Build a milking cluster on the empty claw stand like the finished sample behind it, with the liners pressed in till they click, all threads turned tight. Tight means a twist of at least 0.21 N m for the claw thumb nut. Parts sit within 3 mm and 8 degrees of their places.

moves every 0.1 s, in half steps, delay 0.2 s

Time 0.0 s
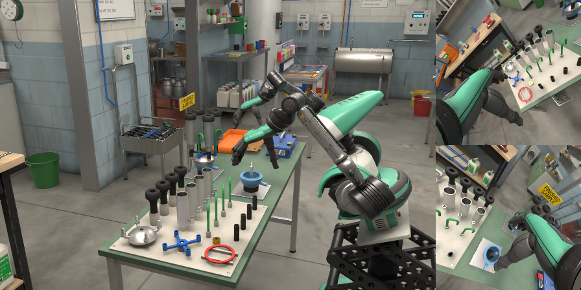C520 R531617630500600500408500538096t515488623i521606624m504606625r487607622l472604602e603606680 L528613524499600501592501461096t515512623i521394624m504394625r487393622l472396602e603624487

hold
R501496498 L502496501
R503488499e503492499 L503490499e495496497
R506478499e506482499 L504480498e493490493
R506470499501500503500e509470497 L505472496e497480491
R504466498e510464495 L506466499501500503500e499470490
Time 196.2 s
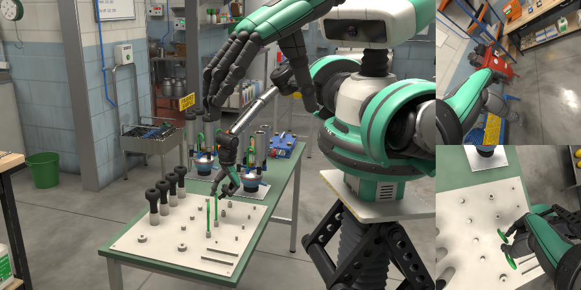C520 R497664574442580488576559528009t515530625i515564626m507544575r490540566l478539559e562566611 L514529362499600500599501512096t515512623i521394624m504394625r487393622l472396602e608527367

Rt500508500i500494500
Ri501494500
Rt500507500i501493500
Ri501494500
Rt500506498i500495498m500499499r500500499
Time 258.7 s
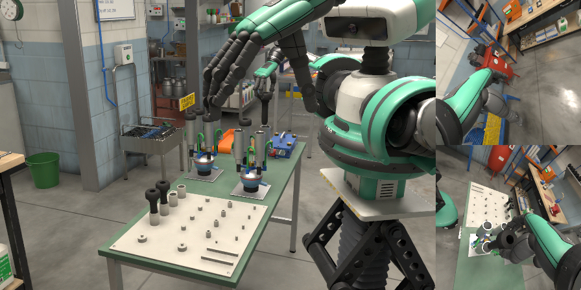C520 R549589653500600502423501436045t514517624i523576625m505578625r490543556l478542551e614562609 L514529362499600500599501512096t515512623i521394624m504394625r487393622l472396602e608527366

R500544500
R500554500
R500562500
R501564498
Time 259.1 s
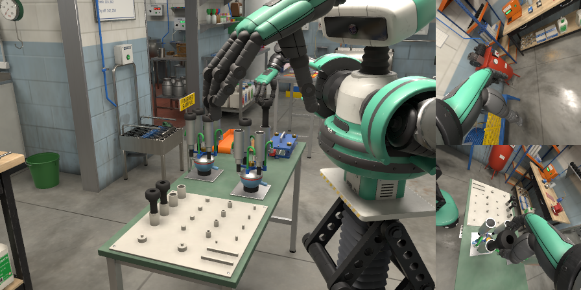C520 R550597654501600501423501436045t514517624i523576625m505578625r490543556l478542551e615564608 L514529362499600500599501512096t515512623i521394624m504394625r487393622l472396602e608527366

R501564498
R502558501
R502548501
R500538500
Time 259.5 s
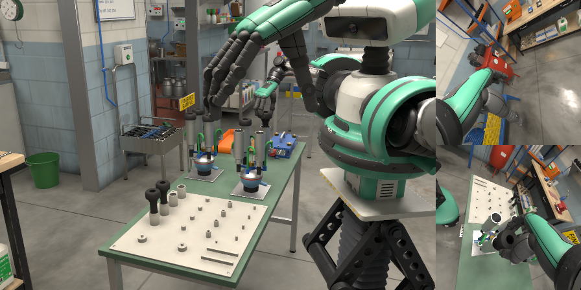C520 R550611654501600501423501436045t514517624i523576625m505578625r490543556l478542551e617568607 L514529362499600500599501512096t515512623i521394624m504394625r487393622l472396602e608527366

R501530498
R500524500
R500520500
R500520500
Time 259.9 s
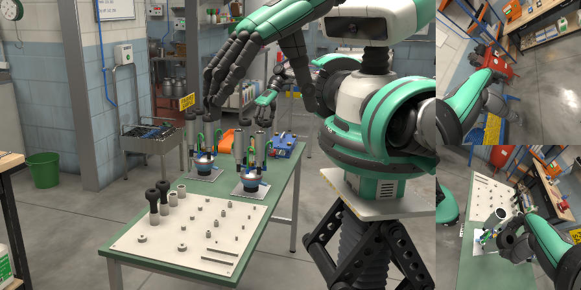C520 R550619654500600501423501436045t514517624i523576625m505578625r490543556l478542551e617570607 L514529362499600500599501512096t515512623i521394624m504394625r487393622l472396602e608527366

R502524501
R502528504
R503530507t508553475i498472492m500472490
R503532507
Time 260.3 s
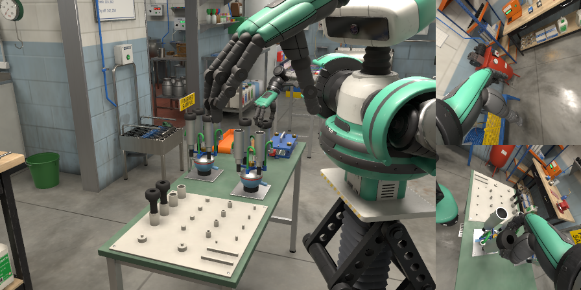C520 R550620653499600502423501436045t513517624i523576625m505578625r490543556l478542551e617571607 L514529361499600500599501512096t515512623i521394624m504394625r487393622l472396602e608527366

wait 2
R503524507
R503514507
R503508507
R501504506
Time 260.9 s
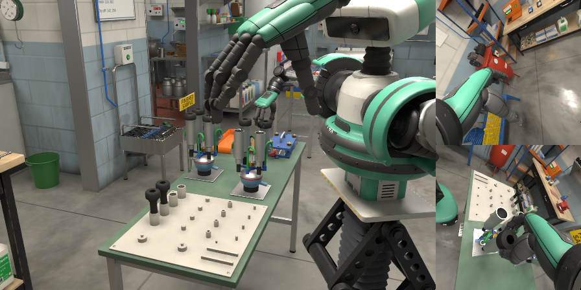C520 R550620653499600502423501436045t514517624i525575625m506577624r490543556l478542551e617571607 L514529361499600500599501512096t515512623i521394624m504394625r487393622l472396602e608527366

hold
R502504501
hold
hold
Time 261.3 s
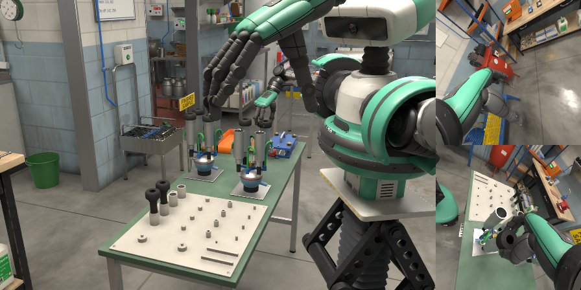C520 R550620654500600501423501436045t514517624i525575625m506577625r490543556l478542551e617571607 L514529362499600500599501512096t515512623i521394624m504394625r487393622l472396602e608527366

Rt505543485i497479495m500478493
R502502501t501515498i499493499m500492499
R502500501t500499500i500501500m500500501
R502496501i500501500m500501500
R502482501t500500499i500502500m500502500
R498462499t500499499i500502500m500502499
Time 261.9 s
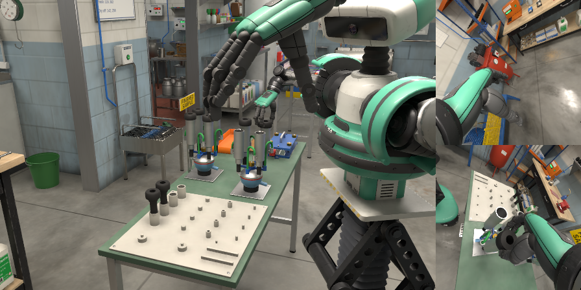C520 R550619654500600501423501436048t514514624i525576625m506578625r490543556l478542551e617571607 L514529362499600500599501512096t515512623i521394624m504394625r487393622l472396602e608527366

R493436496500504500500t500495500i500506500m500505500r500499501l500499501e498494503
R482422491500512500500t501491500i499510500m500510500r500499502e502490501
R451438473500524500500t501494500i499507500m500507500r500498506l501498505
R418468454498532499500t501498500i499501500m500502500r500499504l501499504
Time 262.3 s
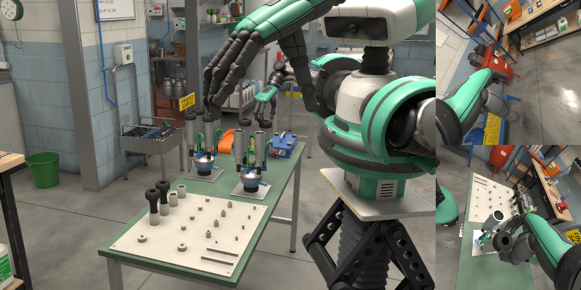C520 R550612653500600501423501437054t514512624i525580625m506582625r490543556l478541551e617569607 L514529362499600500599501512096t515512623i521394624m504394625r487393622l472396602e608527366

R398504441500534500500t500501500m500497500r500499507l501498503
R393532438500530500500r500499505l500500504
R393548438499528502500r500499503l500500504
R394554439499526502500r500500502l500500502
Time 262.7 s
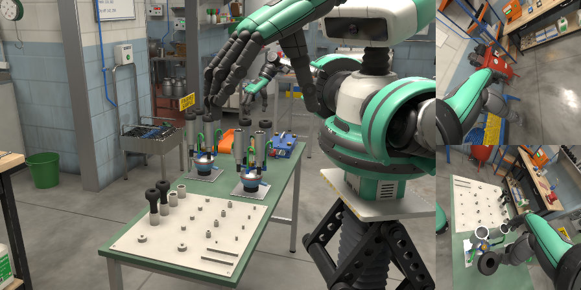C520 R535604645501600501411502454065t515507624i524585625m506587625r490541562l479539556e617568607 L514529362499600500599501512096t515512623i521394624m504394625r487393622l472396602e608527366

R396556440502524501500r500500501l501500501
R396558440502524501500e449494520
R396558440501524503500e439492520
R398560441501524503500e430490519
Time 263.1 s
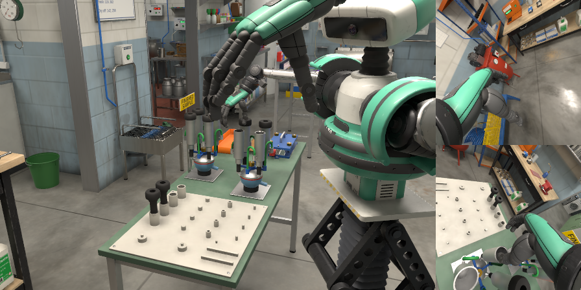C520 R513615632502600500404502471063t515507624i524585625m506585625r490540566l479539559e611566610 L514529362499600500599501512096t515512623i521394624m504394625r487393622l472396602e608527366

R398560441502524501500e417486518
R399562442502524501500
R399562442502524501500
R399564442503526502500
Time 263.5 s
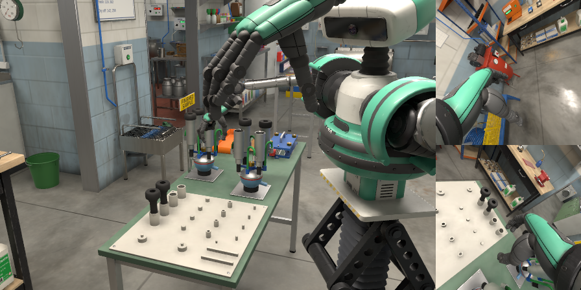C520 R491626620501600500401501488063t515507624i524585625m506585625r490540566l479539560e596564614 L514529362499600500599501512096t515512623i521394624m504394625r487393622l472396602e608527366

R398562441503528502500
R398562441502530501500
R398562444502532501500
R402558446502532504500
